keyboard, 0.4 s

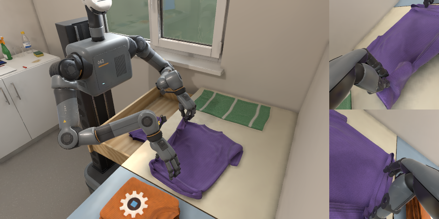R -2 722 626, -5 100 4, 69 7 -72, 96, tips 16 -13 122, 29 106 123, 6 107 124, -18 107 121. L 101 695 919, -1 100 1, -71 -1 70, 0, tips 15 -38 124, 24 -51 125, 6 -51 126, -13 -48 121. Base. Camera 911, -1 57 82, 100 2 0

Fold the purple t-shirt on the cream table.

L> d25 r12 s21 e7
